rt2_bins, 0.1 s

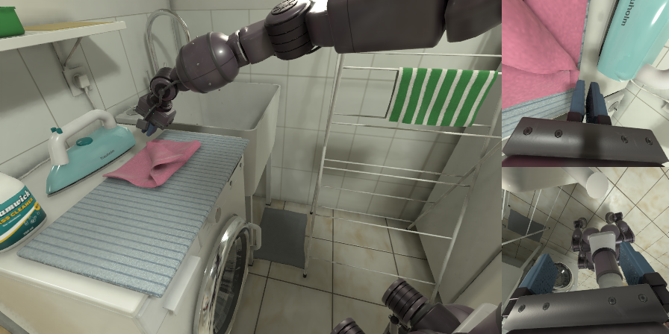R 453 73 1070, 0 0 -100, 0 -100 0, 94. L -392 868 923, -39 40 -83, -58 60 56, 7. Camera -451 108 1260, 39 72 -58, 87 -49 -2

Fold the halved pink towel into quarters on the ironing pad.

0 128 128 128 128 128 128 0 129 124 133 121 128 117 232
